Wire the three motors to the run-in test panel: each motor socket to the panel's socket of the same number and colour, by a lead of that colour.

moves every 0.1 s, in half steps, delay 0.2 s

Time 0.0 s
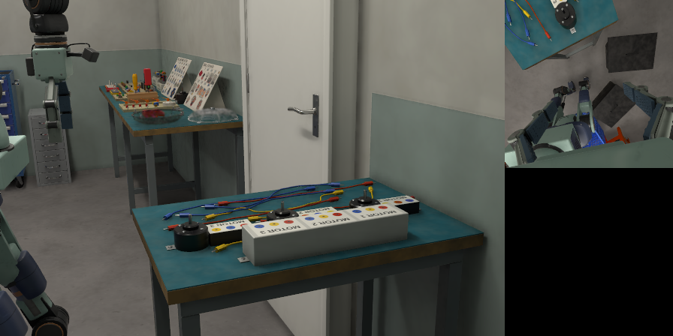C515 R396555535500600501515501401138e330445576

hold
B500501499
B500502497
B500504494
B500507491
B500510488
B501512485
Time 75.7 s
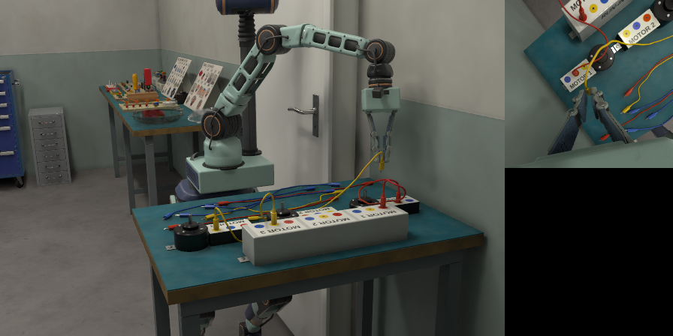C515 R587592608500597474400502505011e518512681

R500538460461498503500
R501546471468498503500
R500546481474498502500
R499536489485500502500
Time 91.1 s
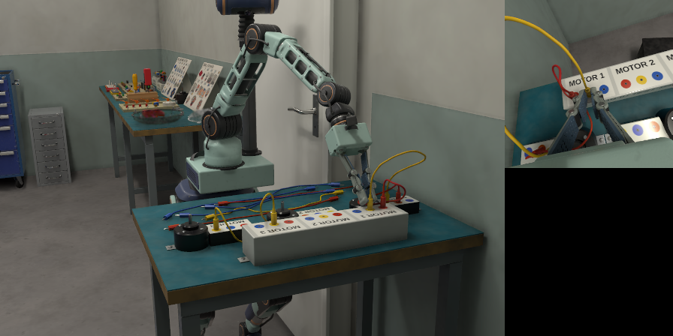C515 R566604562520579442405501468011e509513671

hold
R499500502500500500500
hold
hold
R499492504
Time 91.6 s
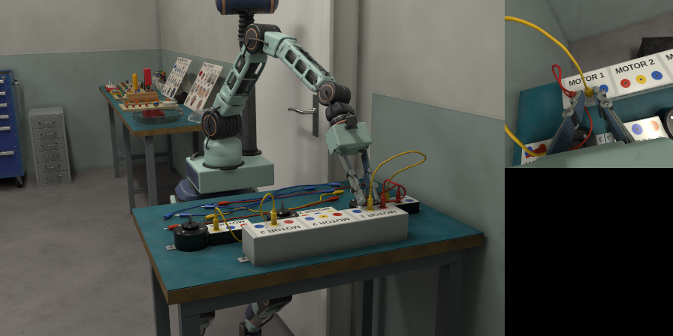C515 R566604562520579443405501468022e509513671

R498480508503502499500
R495464515508506496500
R493452521514510494500
R492450527521514492500
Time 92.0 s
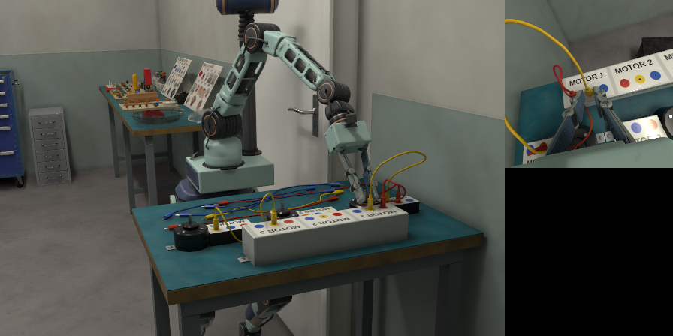C515 R566601564520580443405502469022e507511672

R489456530528518490500
R487466534531520489500
R486474540529520486500
R484482543529520486500
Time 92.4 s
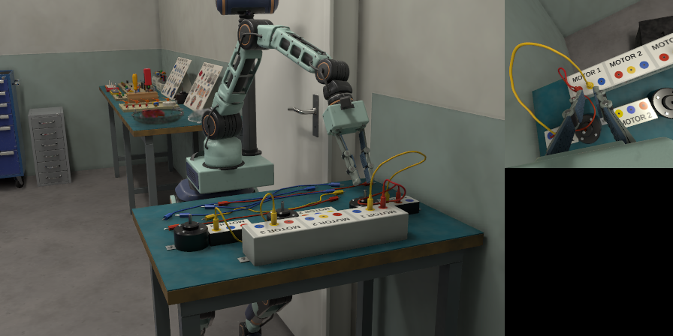C515 R564591570520587456403513482022e503509673

R482492545531520487500
R482504545531520487500
R482512545531520489500
R483516543531520489500
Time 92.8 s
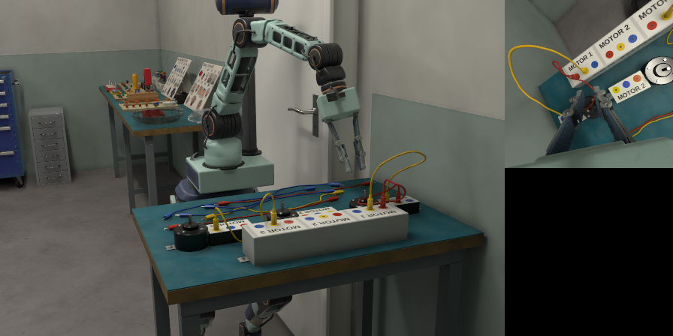C515 R561587578523593471403523498022e499508673

R483520541531520487500
R481522540531520487500
R481522542531520489500
R483524541529520488500
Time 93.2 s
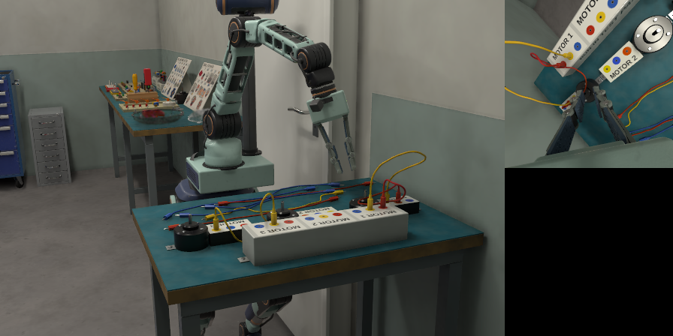C515 R557590587529595488407530519022e496507672

R483524541529520486500
R481526540531520487500
R481524540531520487500
R483526543531520489500
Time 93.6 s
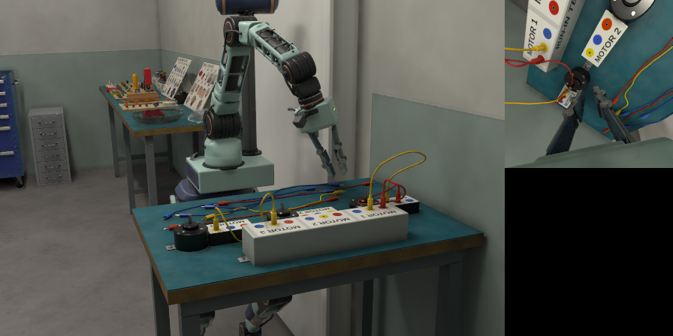C515 R553596597539592506416532543022e491506671

R483526541531520489500
R483526541531520487500
R484528539529520486500
R483528541529520488500
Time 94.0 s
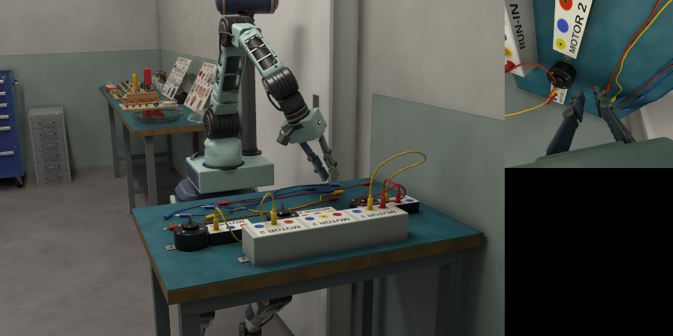C515 R549601606549585520426527562022e487507669

R486526540528518490500
R489520530524514491500
R492516520517510493500
R496508511508506496500
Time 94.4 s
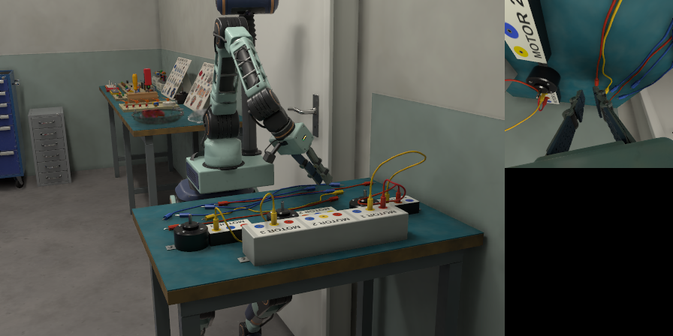C515 R546607615560575529439519577022e484508666

hold
R500500500
hold
hold
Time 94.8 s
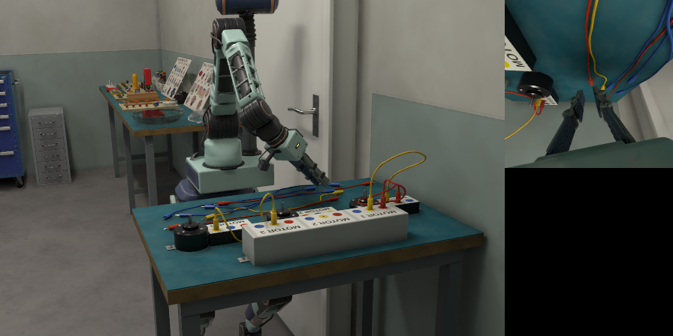C515 R545608617563571531442516580022e483508666

R503504503504500499500
R510512507509502499500
R521528513518504495500
R531542520527506494500
R532548518527506494500
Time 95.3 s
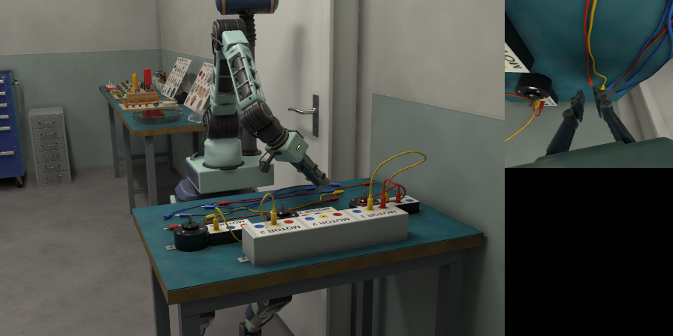C515 R546610618564569534443513581022e484510662

R526546517521504494500
R515534511512502495500
R508520507
R503508503
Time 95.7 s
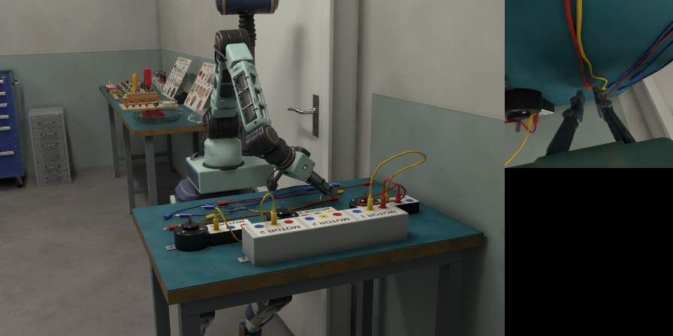C515 R552619621568560543446501584022e486517654

hold
R500502500
R500500500500500500478
hold
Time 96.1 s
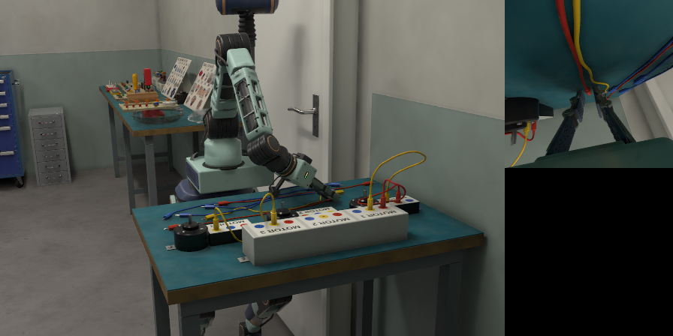C515 R553621622568559543446500584022e486519653

R500500500
hold
hold
hold
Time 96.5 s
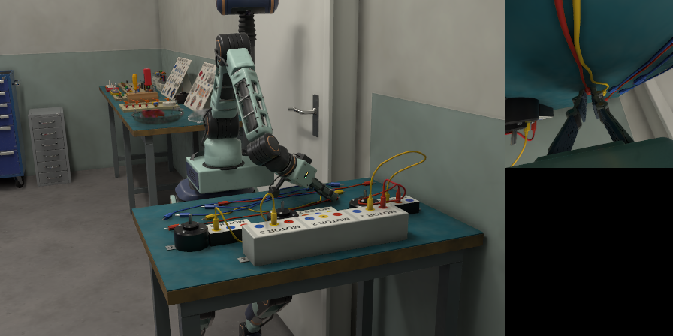C515 R553621622568559543446500584012e486519653

hold
hold
R499490497497500503500
R497478495494496505500
R498464493485492508500
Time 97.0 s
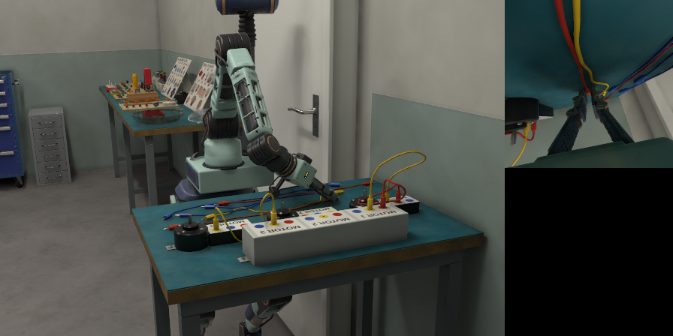C515 R553621622568559543446500584011e486518653

R497454489479488512500
R496446486474486515500
R493448483472486516500
R491450482469484518500
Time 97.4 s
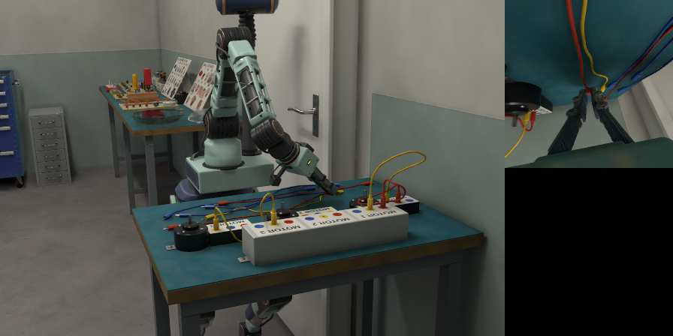C515 R553613620561569540441506580011e488511662

R492452479469484518500
R491456476470484516500
R487458473472484516500
R486462471471484518500
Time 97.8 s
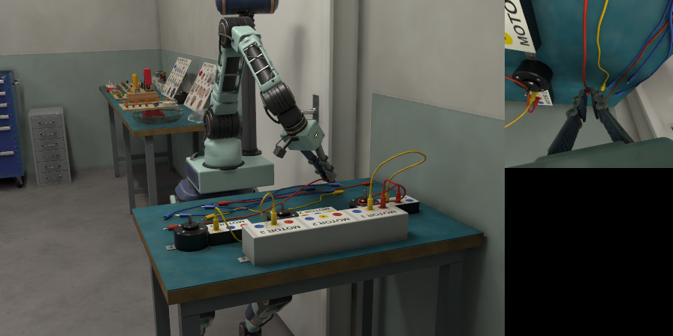C515 R551602616547584528430515570011e489505672

R487466467469484518500
R484470464469484518500
R481476461470484516500
R480482458470484516500
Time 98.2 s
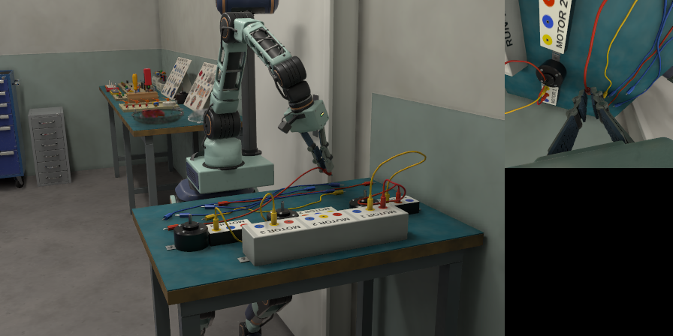C515 R548595611534593516421519559011e490503676

R480488458469486518500
R480492458469486518500
R478496457469484518500
R478502456471484518500
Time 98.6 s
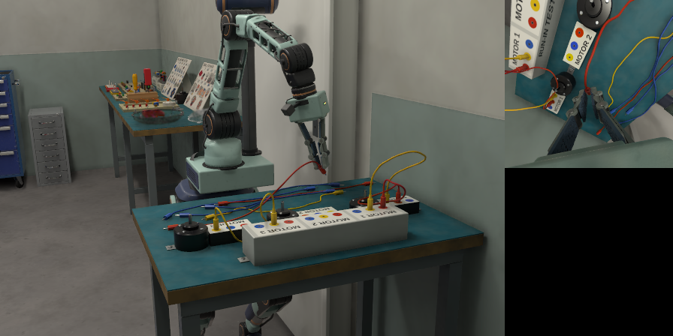C515 R544591602522598497413521544011e490502681

R478504456470484516500
R478508456470484516500
R478510457469484518500
R480516458469484518500
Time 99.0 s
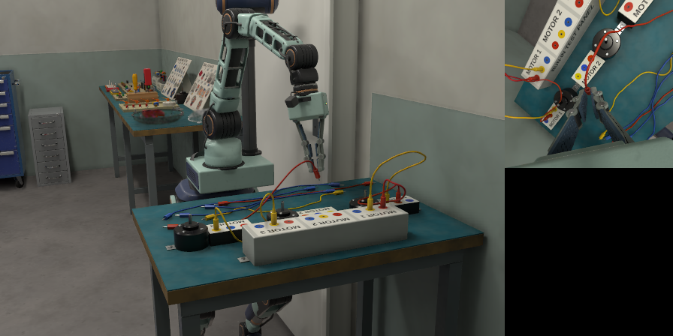C515 R538592591510596475405517527011e491500684

R479522460469486518500
R480530462469486518500
R483538467470484516500
R486544477475486513500
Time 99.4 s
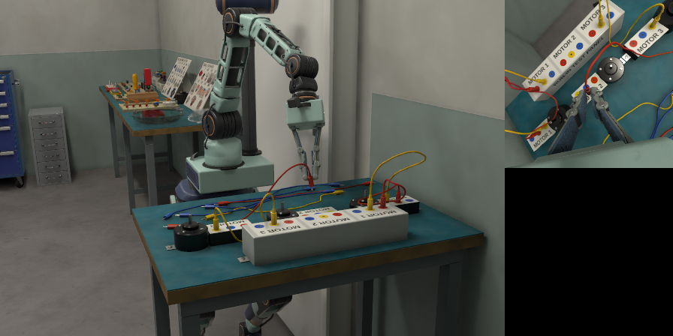C515 R534595583502590457402510515011e492500685

R490542484482490511500
R497532491489494507500
R499520496
R498510499
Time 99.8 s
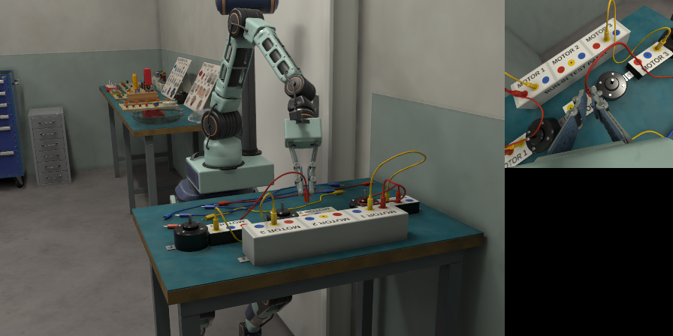C515 R531604577499581441400501503011e497501686

hold
hold
hold
R499504502497500503500
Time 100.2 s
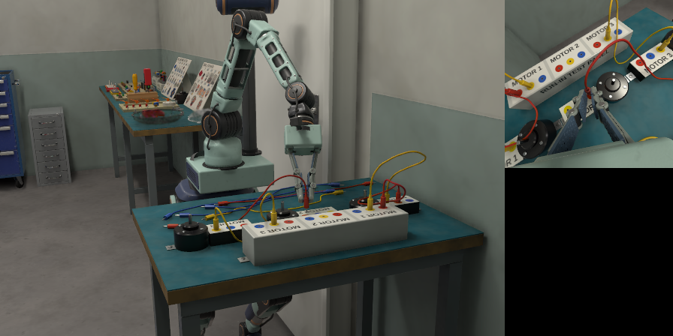C515 R531606577498580440400500502011e499502685

R499508502494500505500
R501512503
R500512500
R500514500
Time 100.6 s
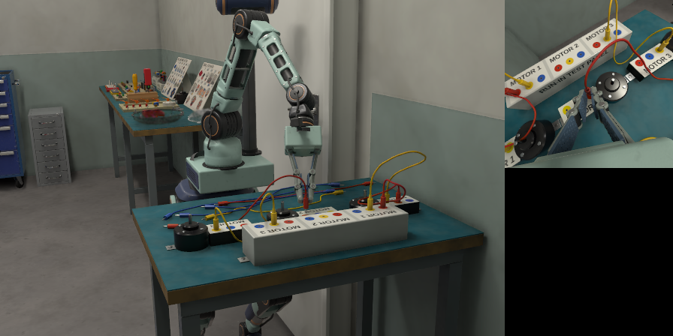C515 R531607577497578438400498502011e501503686

R500516500
R500518500501500498500
R500524500501500496500
R499530502503500497500
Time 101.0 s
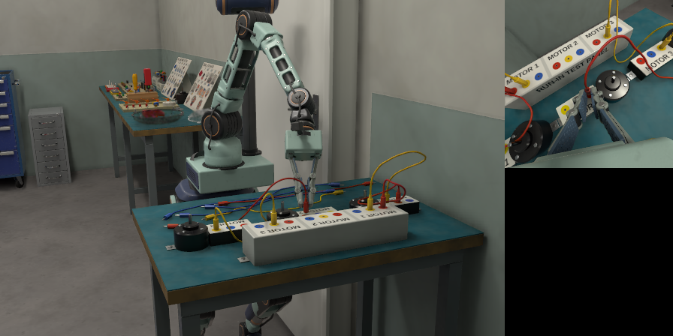C515 R531610577497578437400498502011e503503685

R499532502
R501534503
R501528503
R501528504
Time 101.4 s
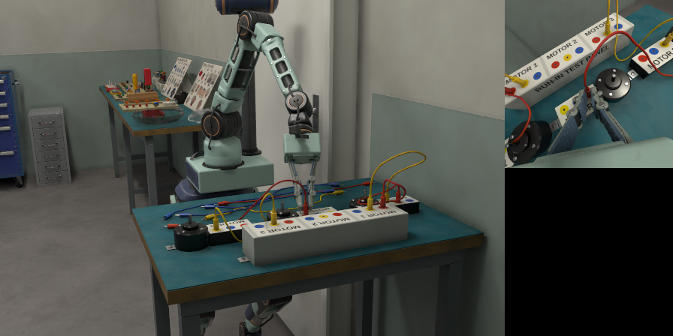C515 R531612577499577436400500502011e504504685

hold
hold
R499526502
R499514502
R500502500
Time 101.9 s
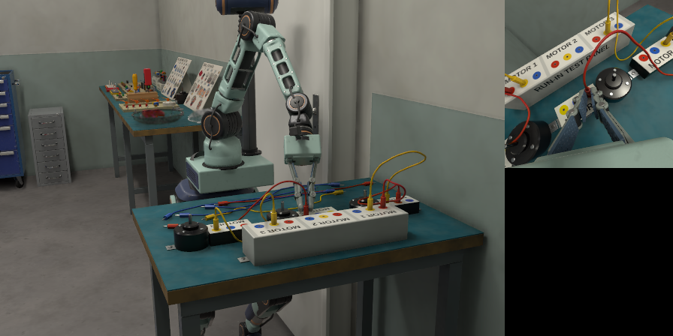C515 R531612577499577436400500503011e505504685

R500498500506500500500
hold
hold
R499498502500500500510
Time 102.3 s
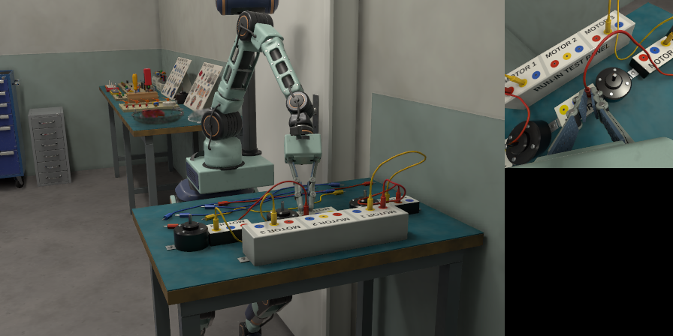C515 R531612577498579439400500503011e502504684

R499498502500500500507
hold
hold
hold
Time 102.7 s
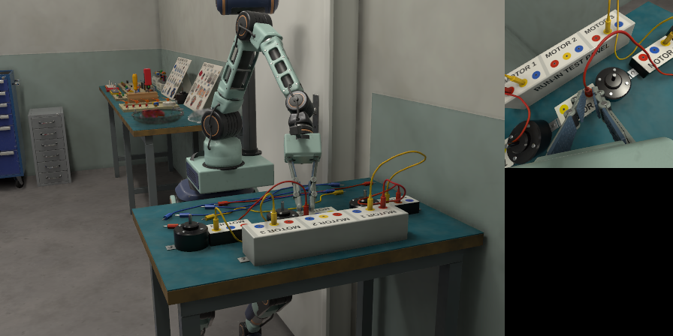C515 R531612577498579439400500502018e502504684

R499488504
R496472507503498503500
R488454511508492509500
R479446512515488513500
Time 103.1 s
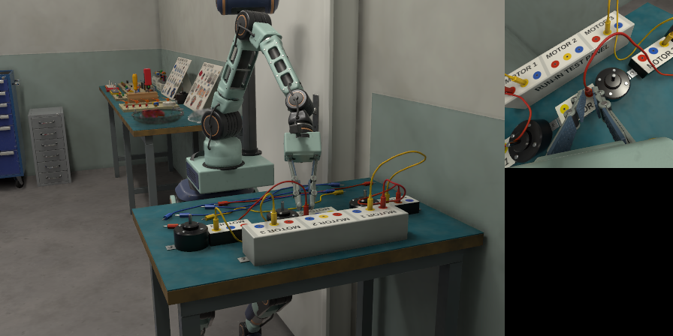C515 R531610577498579439400500502018e502503685

R469446513520484517500
R460452513523480520504
R453464509524478522500
R446474504524478522500
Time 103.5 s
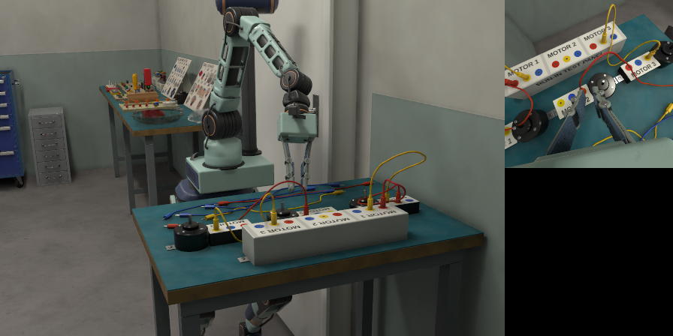C515 R524598581495587450401488489018e491499687

R441484502524480522500
R439490500524480522500
R438496497524478522500
R439502496524478522500
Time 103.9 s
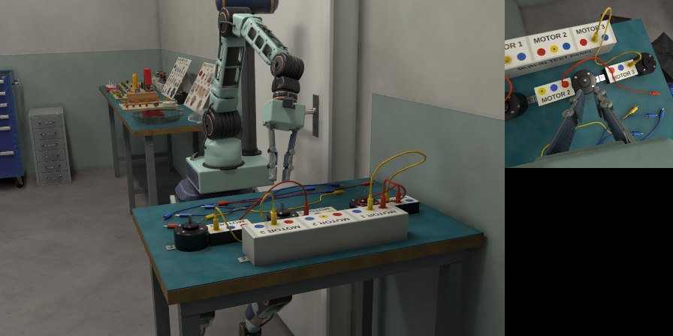C515 R512593581487593465408476470022e488500683

R437506495524480522500
R439508496524480522500
R440510496524480522500
R441510494524480522500
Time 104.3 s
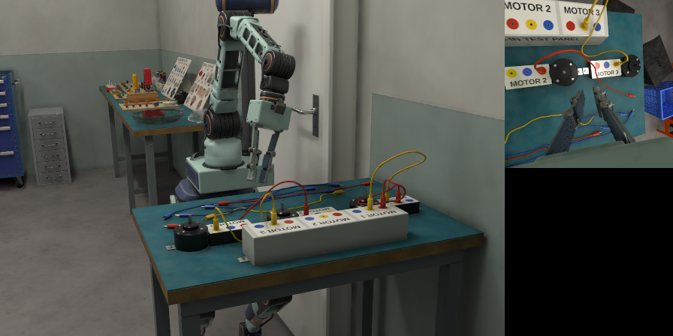C515 R500594580478595478417470453022e488502677

R441512494524478522500
R441514494524480522500
R442516497524480522500
R442518497524480522500
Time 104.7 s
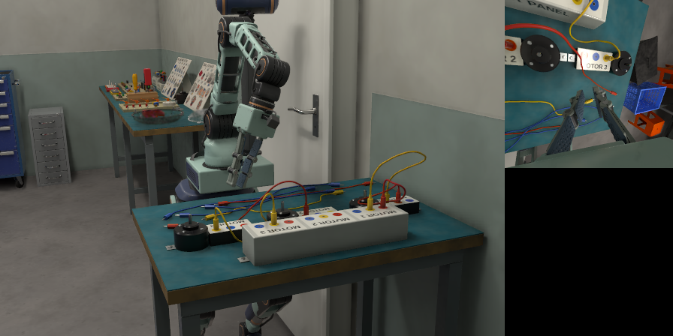C515 R486597579464593493433469433022e488508667

R444520497523478522500
R446524498523478522500
R448526499524478522500
R448528499524480522500
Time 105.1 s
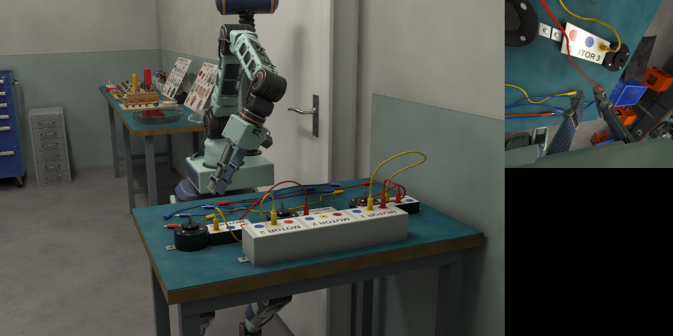C515 R474601579450587502450473418022e489513659

R452530500523480522500
R456528501521482519500
R468522501514486515500
R481516500510490509500
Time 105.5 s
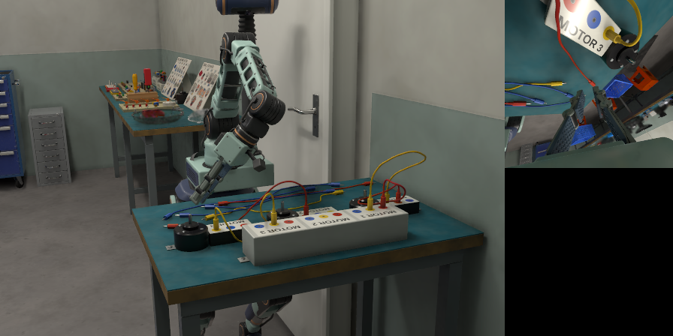C515 R463607579437577508467482407022e490519653

R493508502
hold
R500500500
hold
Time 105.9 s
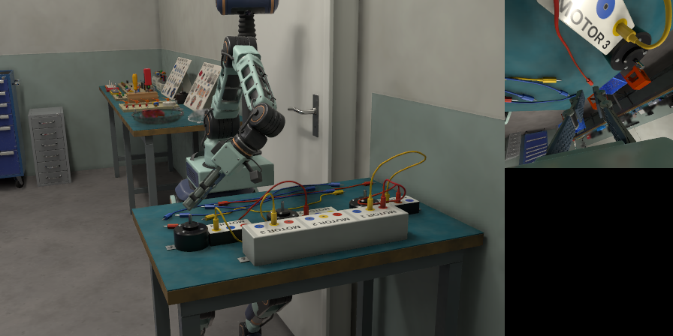C515 R460610579433574508472485405022e491521652

R500500500499500502500
R494504500503496503500
R490510499506492506500
R482520498512488510500
R475528499516482515500
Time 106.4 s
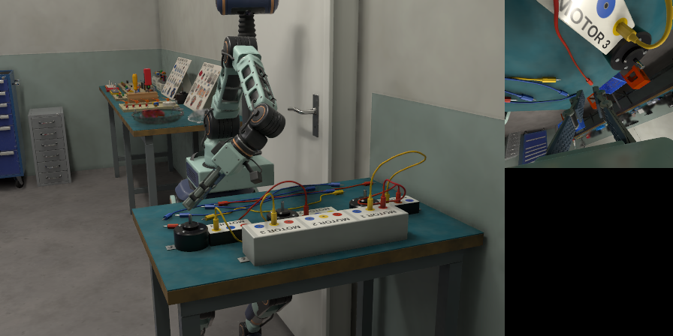C515 R459610579432573508474486404022e491521651

R471534497517480518500
R473538498517480518500
R477534499513484512500
R483530501508488507500
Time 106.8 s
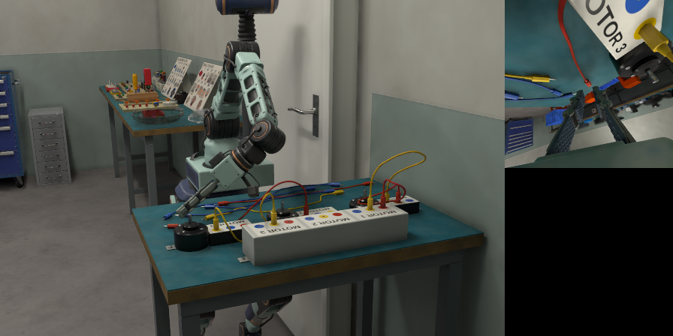C515 R454617578423564507488495401022e494526647

R489522501505494504500
R494514500
hold
hold
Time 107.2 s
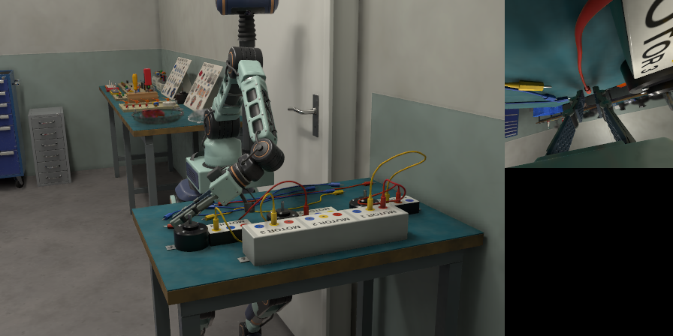C515 R451623578419559505495501400022e495529645

R500500500498500499478
hold
R500500500500500500500
hold
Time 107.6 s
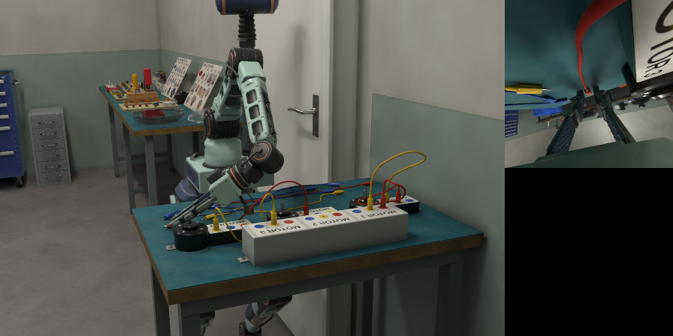C515 R450623578419559504495500400020e495529645

hold
hold
hold
hold
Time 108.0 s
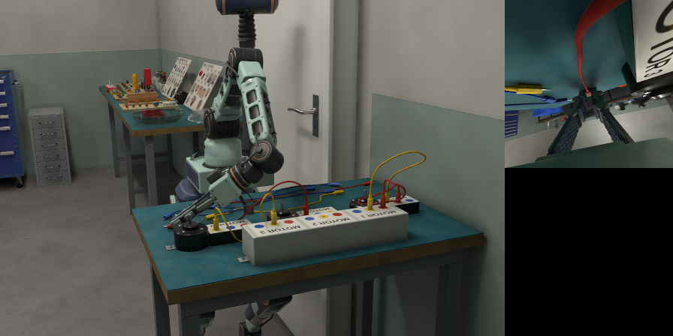C515 R450623578419559505495501400012e495529645

R504486499499502497500
R509470499496504492500
R514448496490508484500
R518430495486512479500
R527420494485516474500
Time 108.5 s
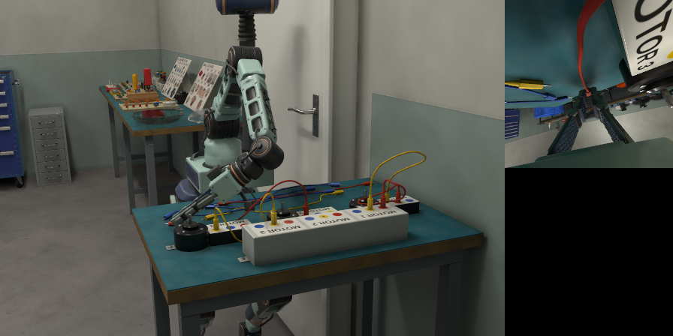C515 R451620578421561505493499400012e494527647

R534422492484516472500
R543428488482516471500
R550434488482516471500
R557440486482518471500
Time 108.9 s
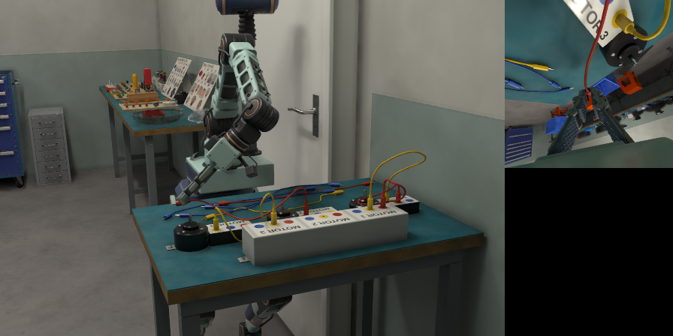C515 R458602576436577504480489403012e487516656

R562448484482518471500
R569456482482516471500
R573466481482516471500
R575476480482516471500
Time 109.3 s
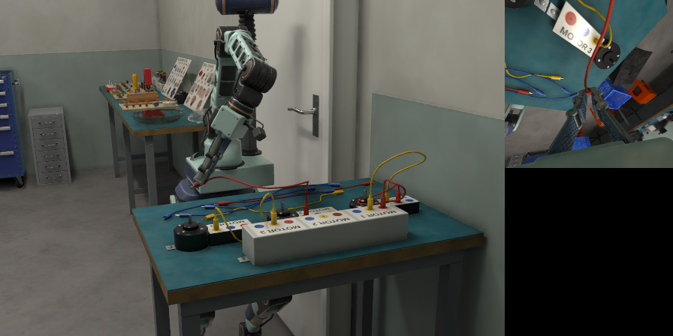C515 R469590574452588501467482407012e485513659

R580484479482516469500
R580490479480516469500
R582494479480516469500
R582496479480516471500
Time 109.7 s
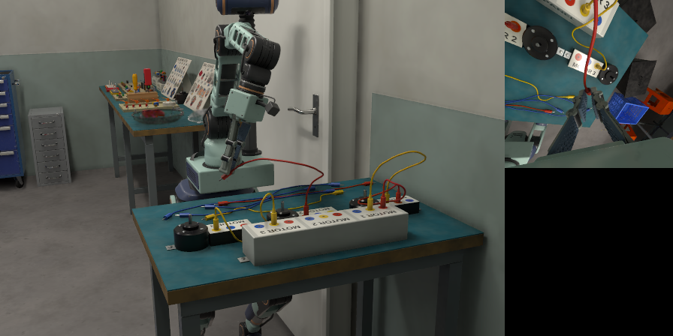C515 R488584569475596492449479416012e485512661

R580500479482516471500
R582500479482516469500
R584500478480516469500
R584504480480514471500
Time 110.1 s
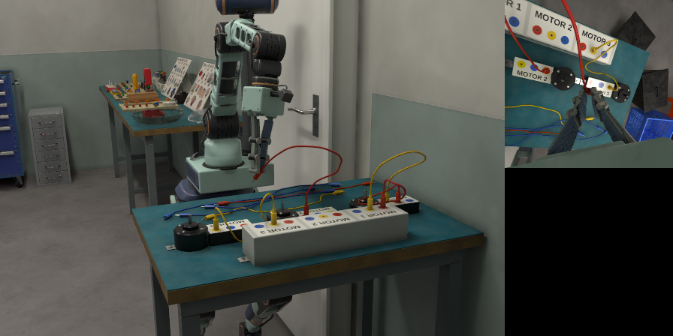C515 R504584565492598481436480425012e485510663

R584506480480514471500
R584510478480516469500
R582518477480516469500
R579530481480516471500
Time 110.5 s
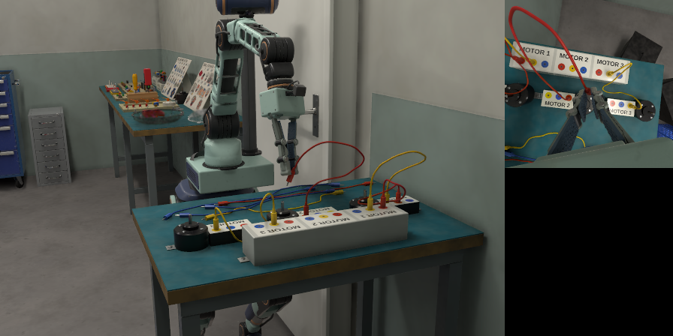C515 R524584560512593466423487438012e487508667

R572538483482514471500
R557544486484512476500
R539548489489510482500
R522538496493506489500
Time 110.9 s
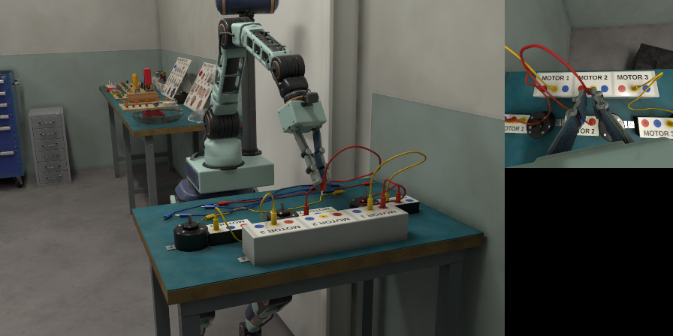C515 R539590556525585453415496448012e488508668

R509526499
hold
hold
R500500500
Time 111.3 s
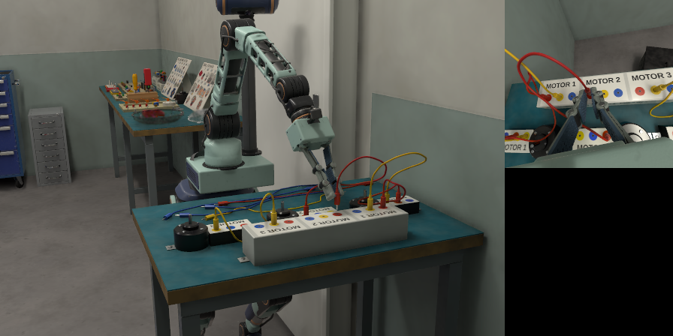C515 R545598555530579447412501452012e490509666

hold
hold
R500502500499500497500
R498506499
R498510499
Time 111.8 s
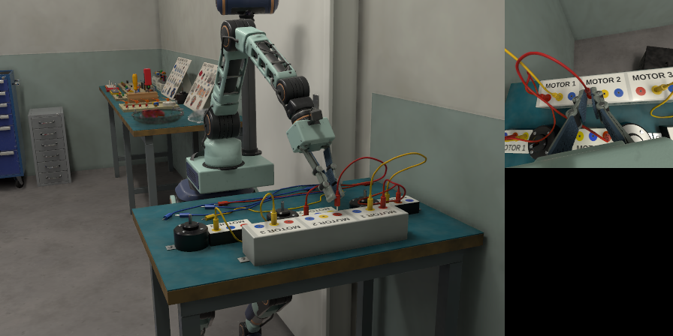C515 R545598555530579447412501452012e490509666

R500512500
R500514500
R500516500
R499520502
